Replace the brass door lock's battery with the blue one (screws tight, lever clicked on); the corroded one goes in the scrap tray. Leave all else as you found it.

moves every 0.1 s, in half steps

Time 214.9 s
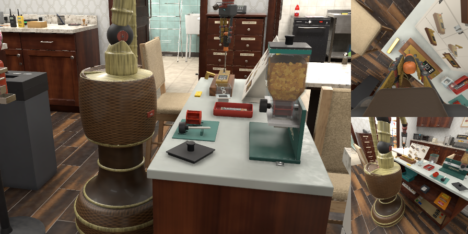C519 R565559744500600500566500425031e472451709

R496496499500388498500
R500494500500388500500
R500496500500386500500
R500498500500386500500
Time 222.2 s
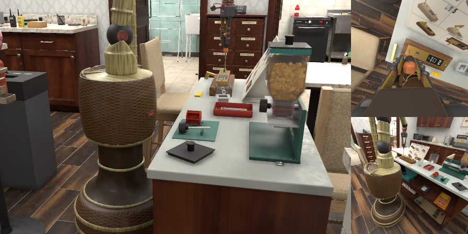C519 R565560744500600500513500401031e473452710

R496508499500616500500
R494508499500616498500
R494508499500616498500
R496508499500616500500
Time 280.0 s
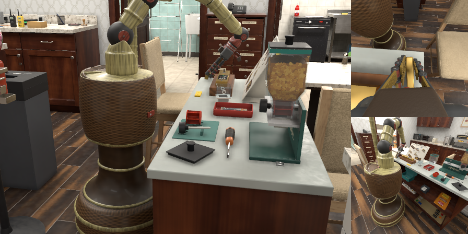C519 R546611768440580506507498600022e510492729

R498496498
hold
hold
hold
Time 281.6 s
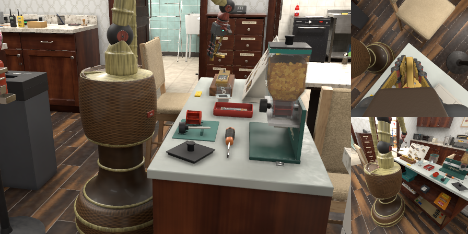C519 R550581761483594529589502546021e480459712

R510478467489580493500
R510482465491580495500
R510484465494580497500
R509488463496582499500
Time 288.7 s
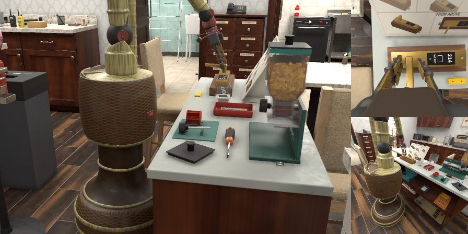C519 R560592733534594493482499402045e465454708

R492480501500500500540
R486460502500500500540
R476434503500500500540
R468418504500500500540
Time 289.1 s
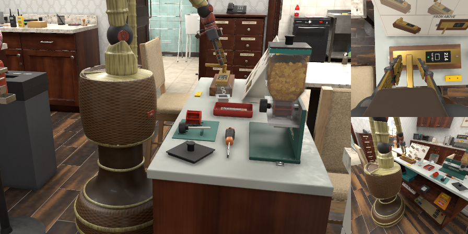C519 R558584734534594493482499402045e459451707

R465406506500500500540
R463404507500500502540
R465404506500500502537
R468410506
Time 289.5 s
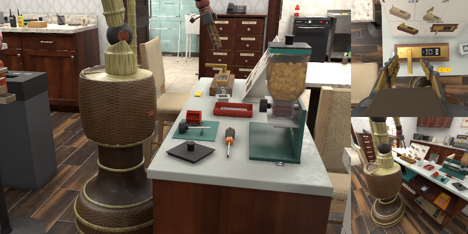C519 R550564735534594494482500402070e444444701

R476432505
R484456502
R492480501
hold
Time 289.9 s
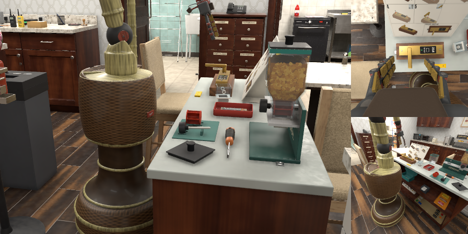C519 R547553736534594493482499402090e438443698

hold
R496496499
hold
hold
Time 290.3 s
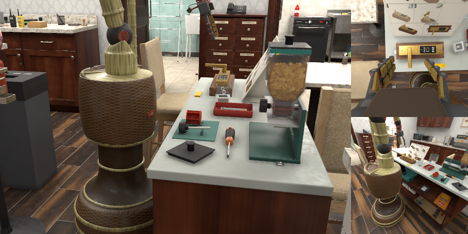C519 R547553736533594493482499402090e438443698

hold
hold
hold
hold
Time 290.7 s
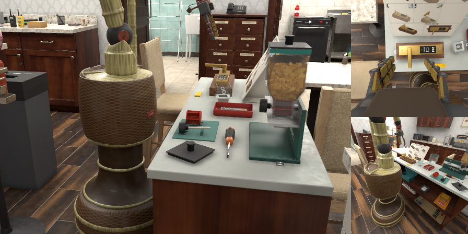C519 R547554736533594493482499402090e438443698

hold
hold
hold
hold
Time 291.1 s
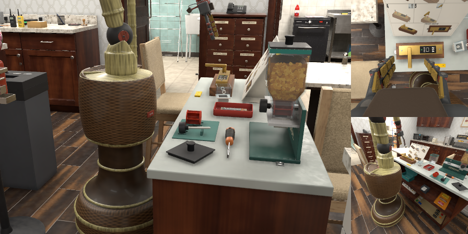C519 R547553736533594493482499402090e438443698

done
